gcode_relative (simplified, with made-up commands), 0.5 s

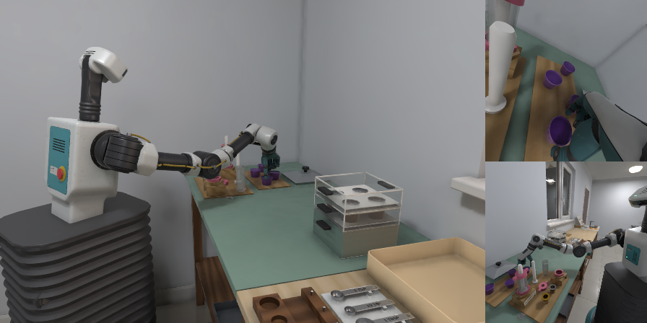R 762 -196 54, 0 0 -100, 88 47 0, 40, tips 15 9 125, 15 84 126, 6 44 74, -10 40 66, -21 39 59. Base. Camera -504 -1128 521, 74 63 -25, 65 -76 -1

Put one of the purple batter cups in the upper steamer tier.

G91 G1 X-0.2 Y-0.8 Z-5.9 A0.0 B0.0 C0.0 S35.2
M100 (index) 0.0 -1.9 0.0
M100 (middle) 0.0 0.0 1.3
M100 (ring) 0.1 0.3 -0.2
M100 (little) 0.0 0.0 0.6
